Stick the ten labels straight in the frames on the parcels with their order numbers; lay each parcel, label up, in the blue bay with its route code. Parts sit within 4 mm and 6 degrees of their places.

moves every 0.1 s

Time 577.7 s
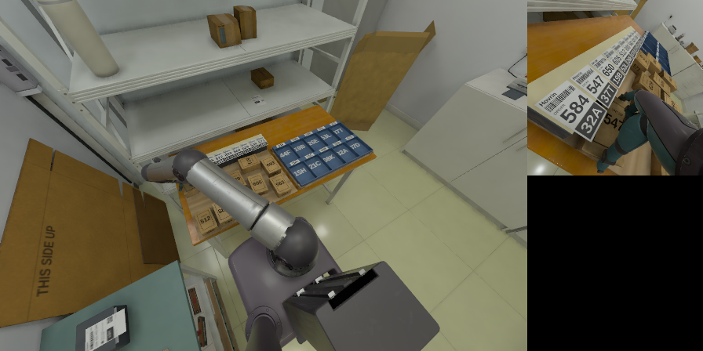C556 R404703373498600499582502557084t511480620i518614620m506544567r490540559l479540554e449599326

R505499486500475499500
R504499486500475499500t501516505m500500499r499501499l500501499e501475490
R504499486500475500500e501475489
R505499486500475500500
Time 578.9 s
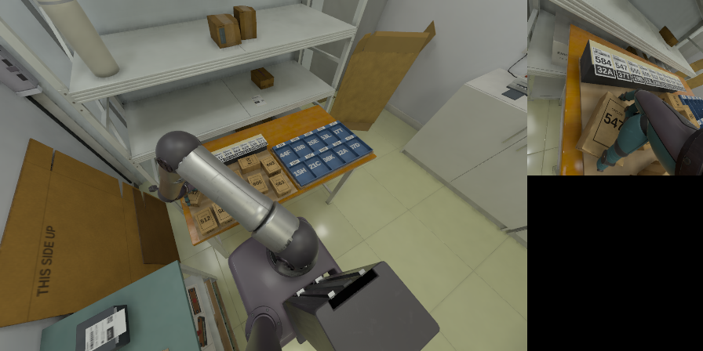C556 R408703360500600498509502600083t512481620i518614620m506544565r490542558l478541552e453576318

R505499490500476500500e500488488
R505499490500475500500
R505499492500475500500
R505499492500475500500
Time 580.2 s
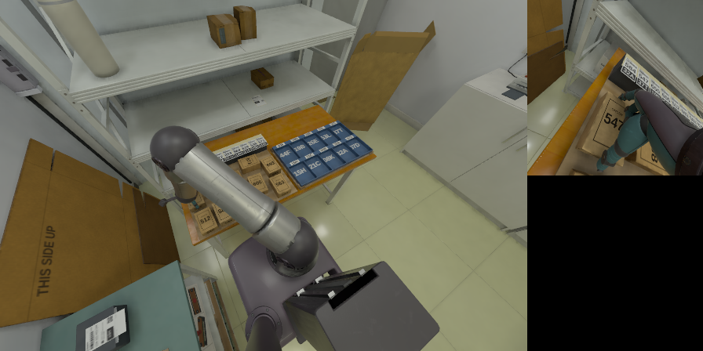C556 R410704354501600499456502590085t511479619i518615620m506544565r490542558l478541552e454570315

Rt499496498i502502499
Rt500496498i501504498
Rt500497498i500503499
Ri501503498
Rt501499500i503503499
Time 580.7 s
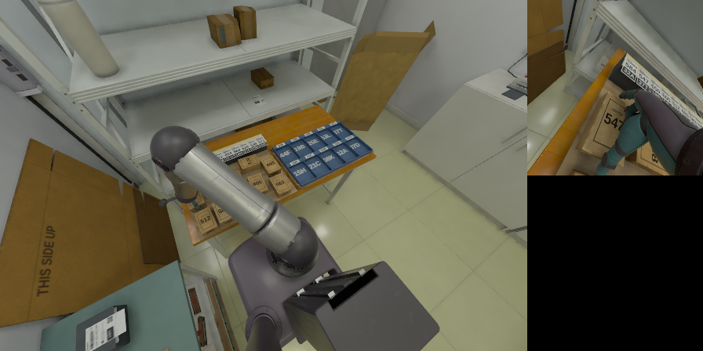C556 R410704354501600499456502590092t510474617i519620618m506544565r490542558l478541552e454570315

hold
Rt501501501i503502500
Ri501502499
Rt500499499i501501499
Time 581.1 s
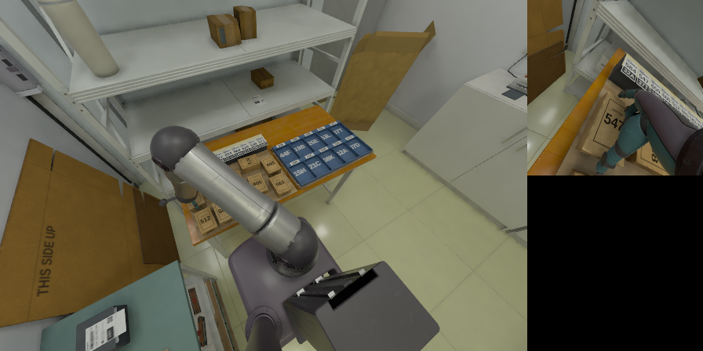C556 R410704354501600499456502590089t512478619i522620617m506544565r490542558l478541552e454570315

Rt500499499i501503498
hold
Rt500500501i500502499
R501498500t500499500
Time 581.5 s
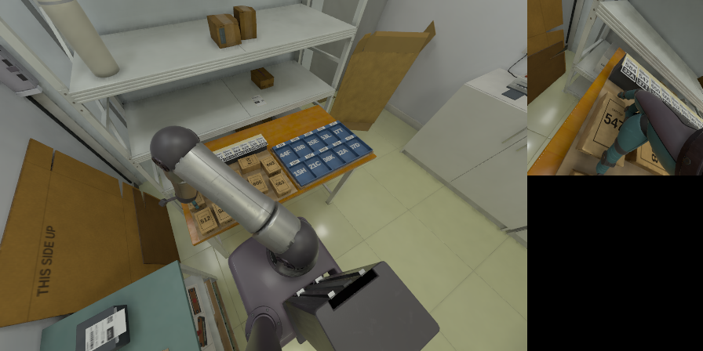C556 R410704354501600499456502590090t512477618i523619618m506544565r490542558l478541552e454570315

R501496500t500499500
R501484500t500499499
R502466500t500499499i500501499
R501460499
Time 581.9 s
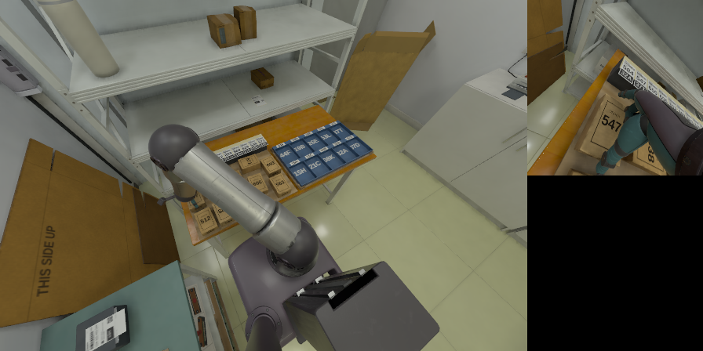C556 R410699355501600499456502590091t512476618i523621617m506544565r490542558l478541552e456567313

R502471499t500499500
Ri501502499
Ri501502499
Ri500502499
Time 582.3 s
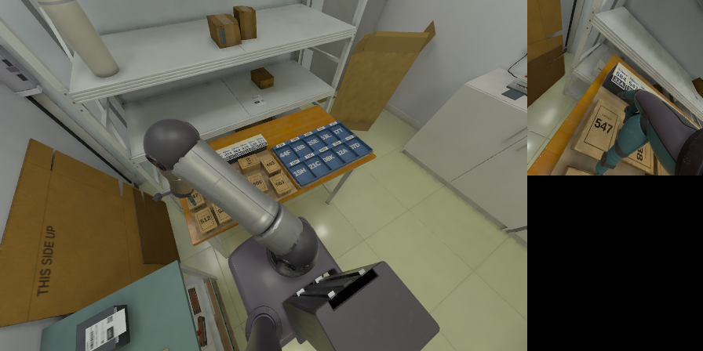C556 R410692355501600499456502590090t512477618i523620618m506544565r490542558l478541552e458561309

Rt500499499i500501499
R504499500t503515506i493484507m500499509r500498508l501498507
R515497506i492481507
R529496513500499501500i494486505r500499507l500499506
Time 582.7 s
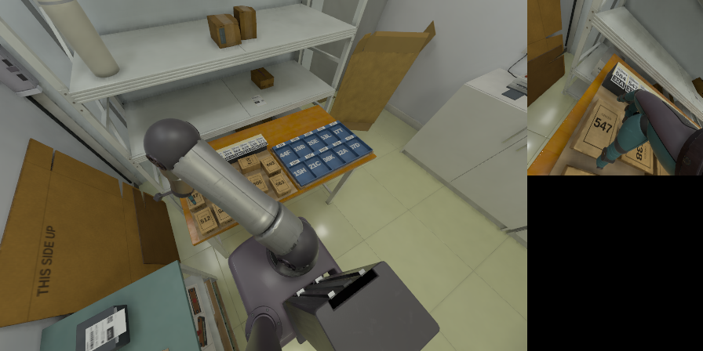C556 R411692355501600499456502590073t514487623i517607624m506543572r490540564l479539558e459561310

R539494518t501506502
R544494520500499501500t500504501i499495502
R544494520501499501500t500502500i500499500
R544494520
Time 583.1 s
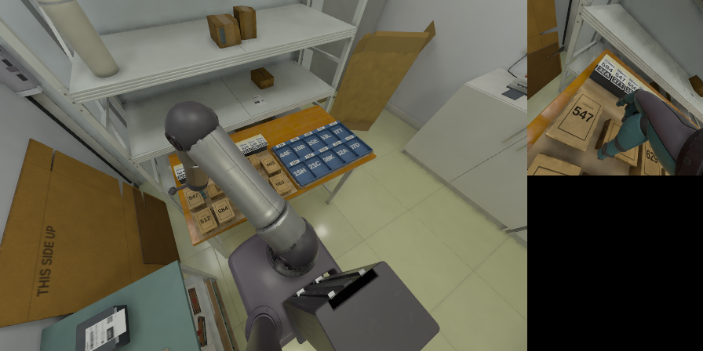C556 R424690361500600499455501589062t515494625i515599626m506543574r490540566l478539560e468557319

R544494520501498500500
R542494519t500499500i500501500
R530495513
R517497507
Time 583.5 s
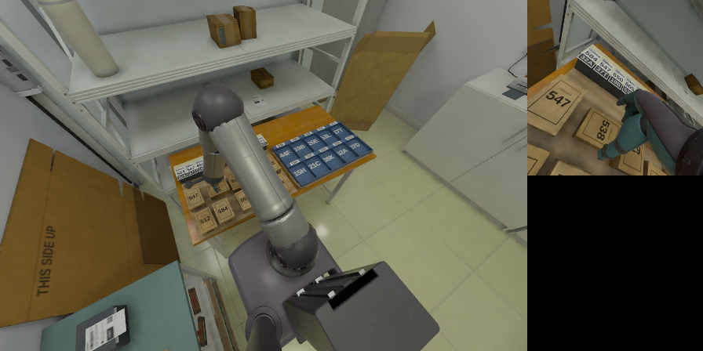C556 R437689368500600500453500588064t515493624i515601625m506543574r490540566l478539560e479555327

hold
hold
hold
R501514500
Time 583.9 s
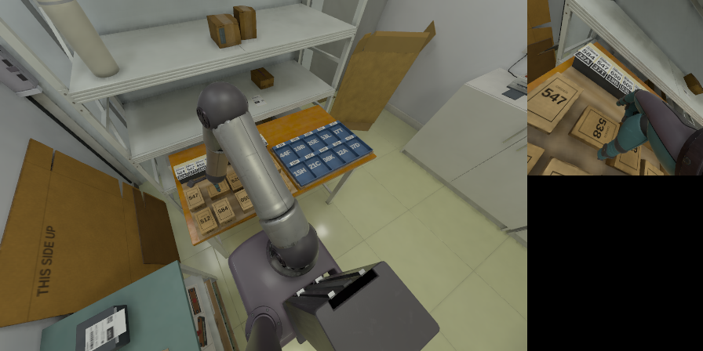C556 R439688368500600500453500588064t515493624i515601625m506543574r490540566l478539560e480554327

R501528499
R501538499
R501537500500500501500
R501530499e500528524
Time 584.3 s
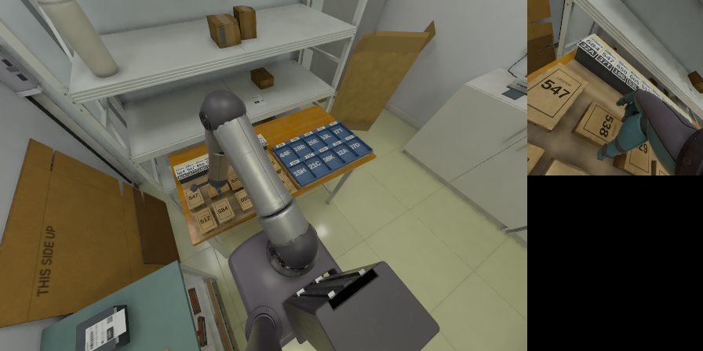C556 R439699368501600500453500588064t515493624i515601625m506543574r490540566l478539560e478563334

R502522499
R502512500
hold
hold
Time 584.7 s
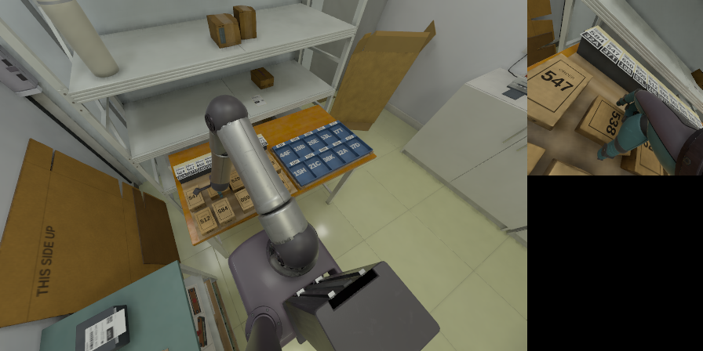C556 R439704368500600500453500588064t515493624i515601625m506543574r490540566l478539560e478568339

hold
Rt500504500i500495500
hold
Rt500504500i500495500
Rt500504500i500495500
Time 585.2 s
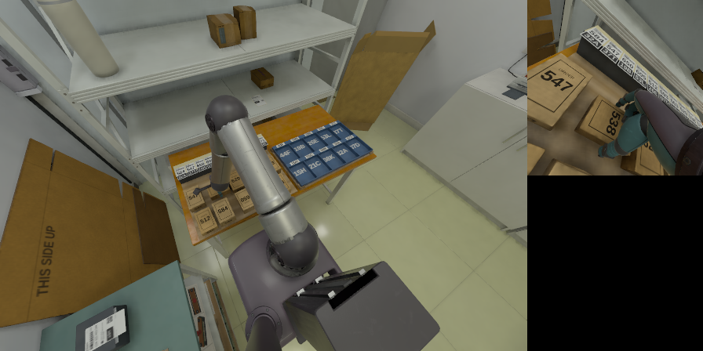C556 R439704368500600500453500588057t515497625i515595625m506543574r490540566l478539560e478568339

Rt500504500i500495500
Rt500504500i500495500
Rt500503500i500501500
Rt500499500i500499500
Rt500505500i500493500r500500499l501500499
Rt500512500i500486500m500500497r500500497l501500497
R501497499t501517500i501483500
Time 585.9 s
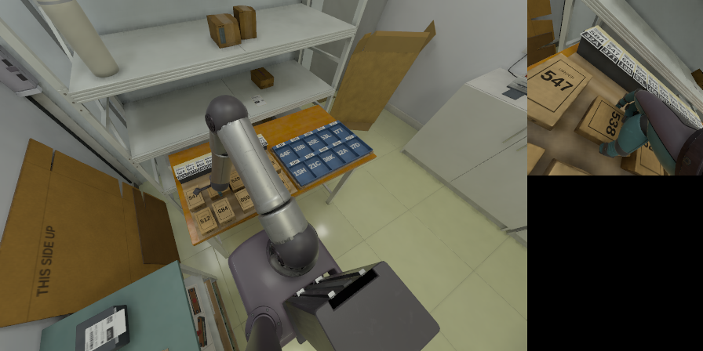C556 R439705368500600500453500588050t515502624i515590625m506543573r490540565l479539559e478568339

R501482499m500500497r500500497l501500497
R500466499t500518500i501482500m500500497r500500497l501500497
R498454499m500500497
R497453497500498500500m500500497r500500497l500500498
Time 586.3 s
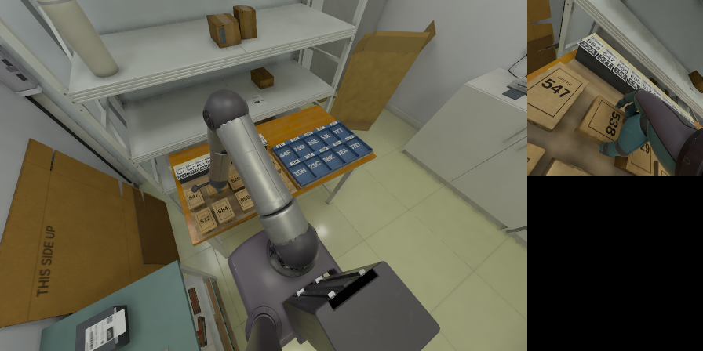C556 R439698368500600500453500588049t515502624i515589625m506543569r490540562l479539555e480561334

R497466497500491500500t501518500m500500497l500500498
R499481498500481500500m500500497r500501497l500500498
R501494499500468500500
R501499500499456500500m500501497r500501498l500501499
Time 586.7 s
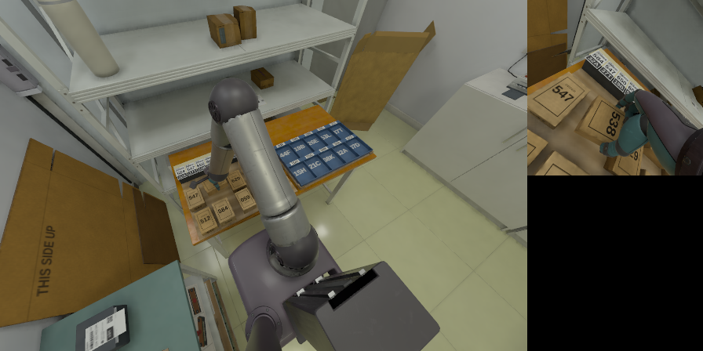C556 R437688368500600500442500581049t515502624i515589626m506543566r490541558l479539553e488555333

R501499500499449500500
R501499500500446501500
R502498501500446501500m500501499r499501499l500501499
R502497502500446502500e583560542
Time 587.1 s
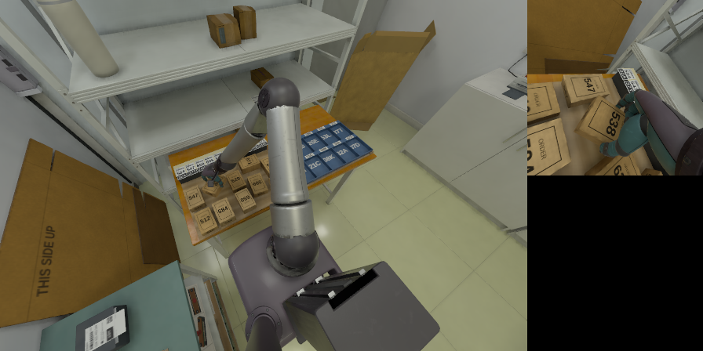C556 R437689366502600499404502529049t515502624i515589626m506544563r490541557l479541552e513564349

R502497504500446502500
R502497503500447502500r500501499l500501499
R502498502500454502500
R501502501500464501500
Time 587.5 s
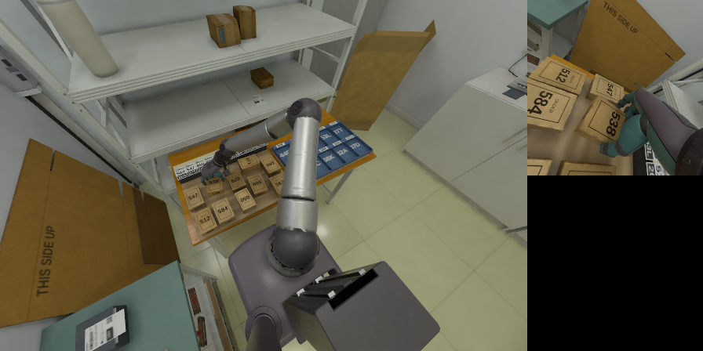C556 R437688367501600500405501470050t515502624i515589626m506545563r490543556l478542551e530584359

R501520500499478501500
R500538499
R500536498
R500521499
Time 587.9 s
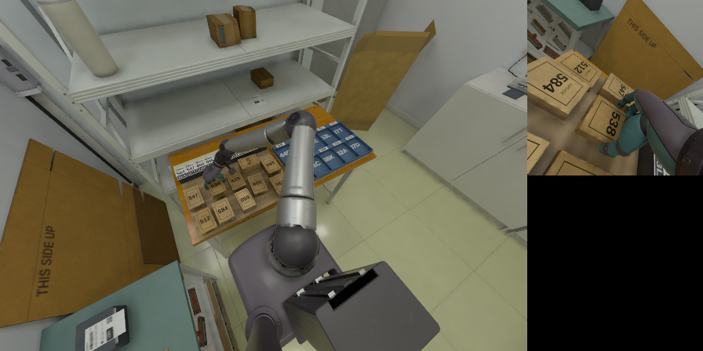C556 R437697367500600499412500452050t515502624i515589626m506545563r490543556l478542551e530596362

hold
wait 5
R500499499
hold
hold
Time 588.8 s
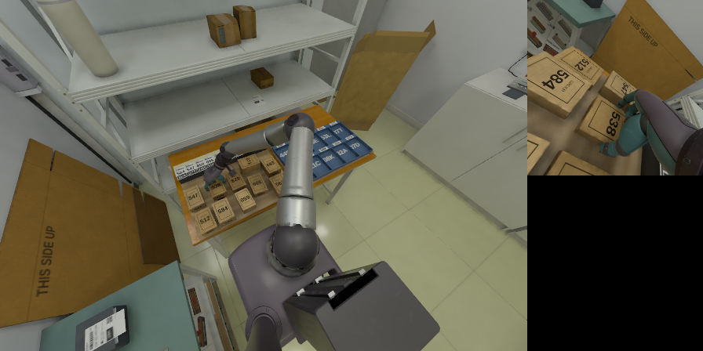C556 R437699367500600499412500452050t515502624i515589626m506545563r490543556l478542551e529597363

R500507499501501500500
R499514499
R499517499
R500513500
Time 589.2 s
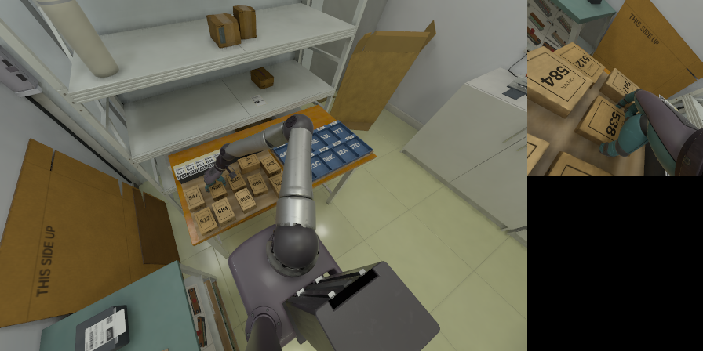C556 R437703368500600500412500453050t515502624i515589626m506545563r490543556l478542551e528599363

R500507499
hold
hold
Rt501513500i501487500
R500500500499500499500t500504500i500496500
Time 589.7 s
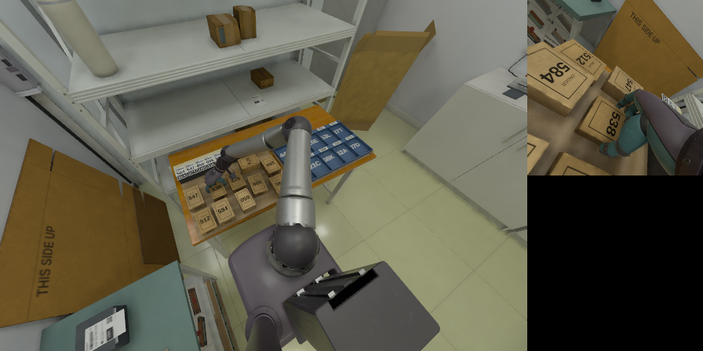C556 R437704367500600500412500453050t515502624i515589626m506545563r490543556l478542551e528601363

R501498499499500500500t500499500i500501500
R501494499501500500500t500497500i500503500
R501478499t500495500i500505500
R501460499t500494500i500508500m500499505r500500503l500498504
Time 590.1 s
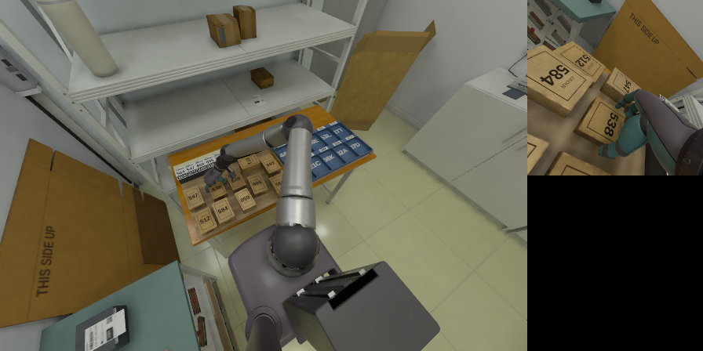C556 R437701367500600501412500453057t515497624i515593626m506545563r490543556l478542551e528599363

R503445498t500497500m500499506r500499504l500499503
R509441495i500503500m500500506r500498507l501498506
R525454488m500500506r500499504l501499502
R543473480499499500500m500500505r500501504l500500502
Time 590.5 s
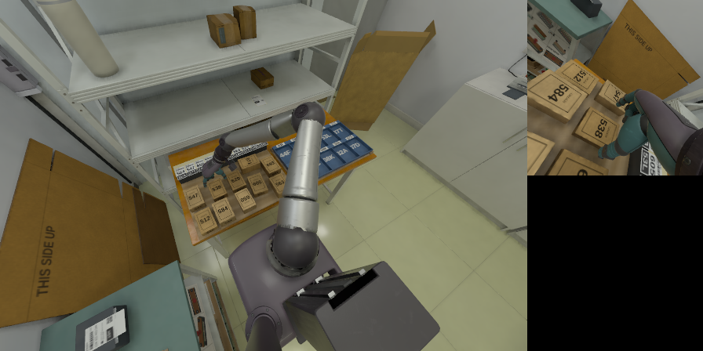C556 R441684365500600501412500453061t515495624i515598625m506544571r490541562l478540556e533586359

R555489475m500499504r500500502l500500502
R560496472r500500502e553489479
R561498471499499500500
R561501471r500499501l501500502
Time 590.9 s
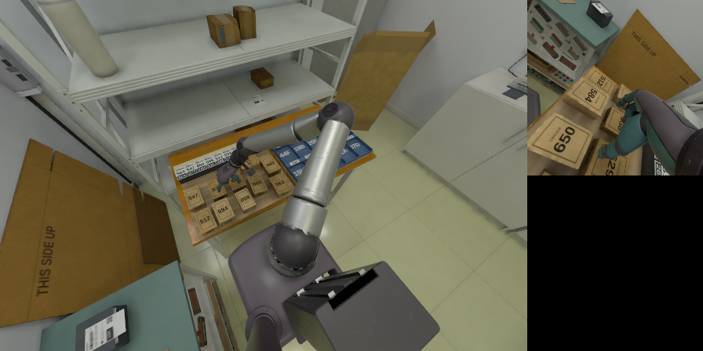C556 R461682357500600500412500452060t515496624i515598625m506543574r490541565l478540558e550580352

R557507473r500499501
R551513476500499499500
R534512484r500500501
R517507491
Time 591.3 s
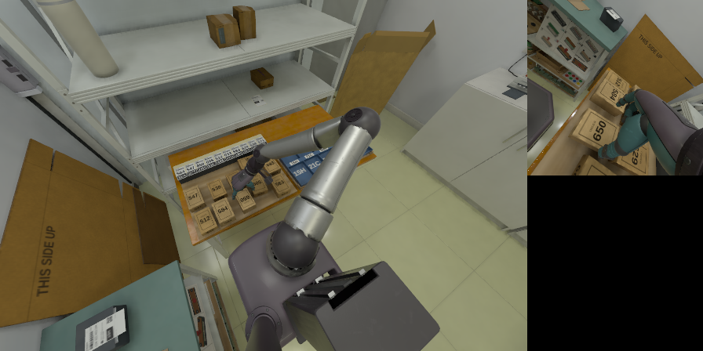C556 R476685350500600500413500451060t515496624i515598625m506543574r490540566l479540559e564579344

hold
hold
hold
hold
R501514499
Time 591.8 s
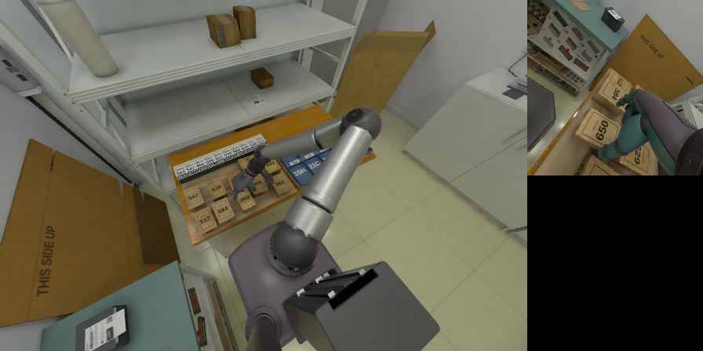C556 R477686349500600500413500451060t515496624i515598625m506543574r490540566l479540559e564579344

R501528499
R501538499
R500537499
R500531499
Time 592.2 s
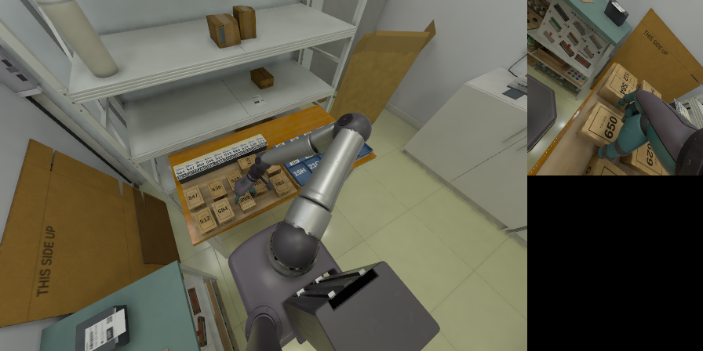C556 R477696349500600500413500451060t515496624i515598625m506543574r490540566l479540559e563587348

R500522498
R500513498
hold
hold
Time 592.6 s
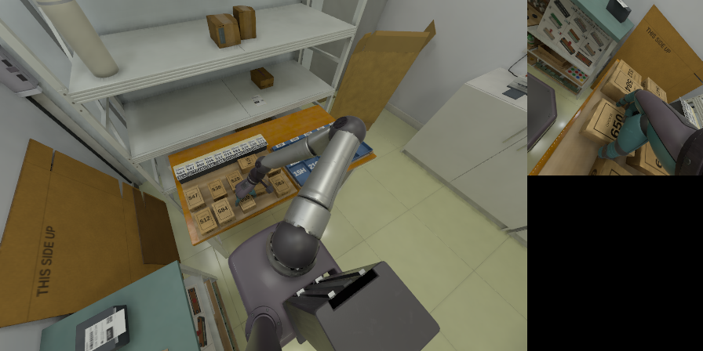C556 R477702349500600500413500451060t515496624i515598625m506543574r490540566l479540559e562591350

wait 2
Rt500505500i500495500
hold
Rt500505500i500496500
Rt500505500i500496500
Rt500505500i500496500
Rt500505500i500496500
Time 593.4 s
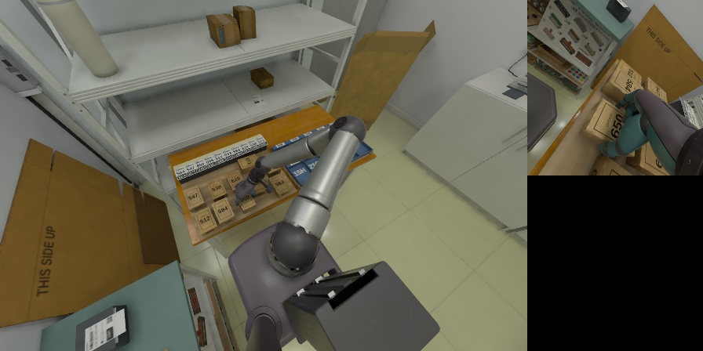C556 R477702349500600500413500451048t515504624i515590626m506543574r490540566l479540559e562591350

Rt500501500i500496500
Rt500502500i500498500
Rt500509500i500492500m500500499r500500498l500500499
Rt501516500i501487500m500500497r500500497l500500497
R500489500t501517500i501484500
R500471500t501518499i501483499m500500497r500500497l501500497
R495456501m500500497r500500497
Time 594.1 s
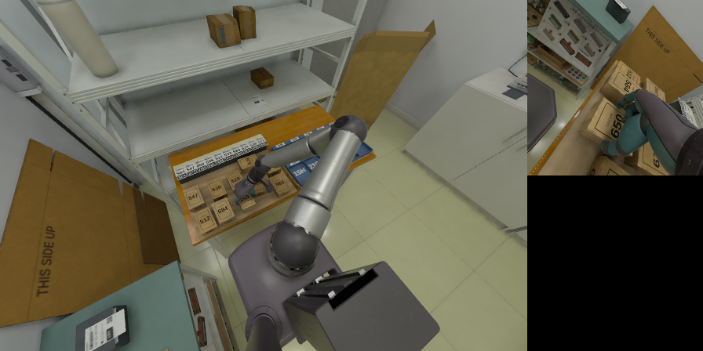C556 R477699349500600500413500451045t515506624i515589625m506543571r490540563l479540556e562589349

R487452504m500500497l501501498
R483462504499504500500i501483500m500500497r500500497l500500498
R487478504500513500500
R494491501500525500500m500500497r500501497l500500498
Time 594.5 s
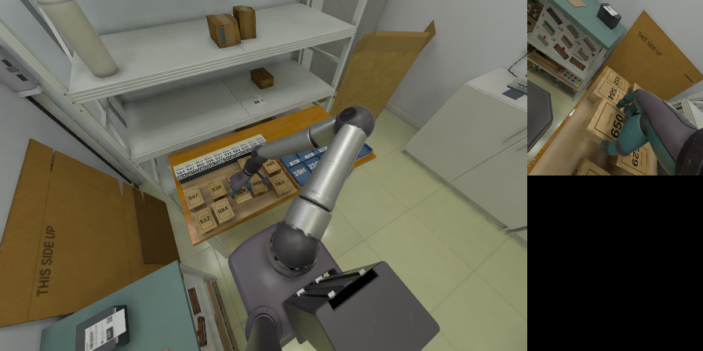C556 R473686351500600500411500455045t515506624i515589625m506543567r490540560l479540554e561579346

R499496499500538501500
R500498498500547501500t500517499m500500497r500501498l500501498
R500499499500552501500
R500499499500554500500
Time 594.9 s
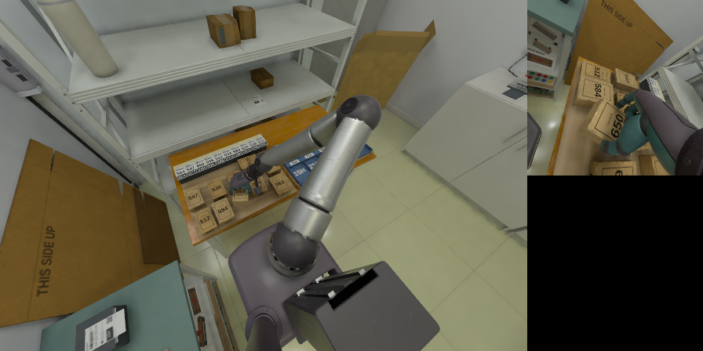C556 R472686351500600499400500502045t515506624i515589626m506543564r490541557l478541552e556568342

R500499500500555500500m500501499r499501499l500501499
R501498500501555500500e435467497
R501498500501554499500
R502499500501554499500e437486502
